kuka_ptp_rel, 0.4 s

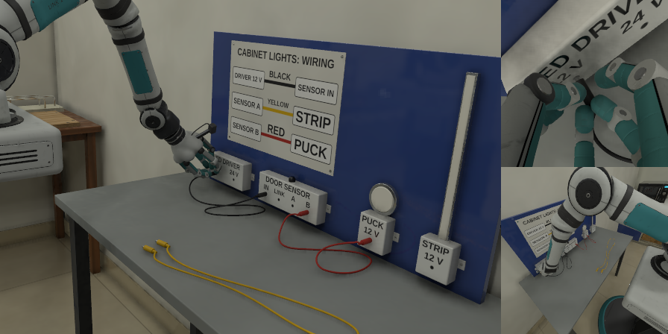R joints -28 56 95 -115 25 -38, 712 245 865, 70 -6 -71, -71 6 -70, 10, tips 0 -11 144, 27 -9 147, 9 10 146, -8 11 145, -27 -9 146. Torso joints 752. Base. Camera -113 -912 1301, 62 73 -29, 77 -64 5

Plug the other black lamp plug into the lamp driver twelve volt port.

PTP_REL {A1 0.07, A2 -0.02, A3 -0.40, A4 0.75, A5 -0.22, A6 -0.89}
GRIP(0.0)
